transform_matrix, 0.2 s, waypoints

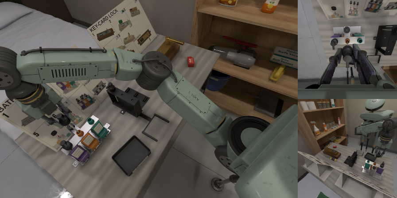R 650 385 1044, 0 0 -100, 29 -96 1, 29. Base. Camera 258 271 1509, 48 -28 -83, -61 -79 -9
matrix: 0.958 0.288 0.003 0.650 0.288 -0.958 -0.005 0.385 0.001 0.005 -1.000 1.044; gripper: 0.029
base: 0.000 0.000 0.000

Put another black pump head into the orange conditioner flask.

matrix: 0.944 0.329 0.001 0.651 0.329 -0.944 -0.004 0.385 0.000 0.004 -1.000 0.976; gripper: 0.023
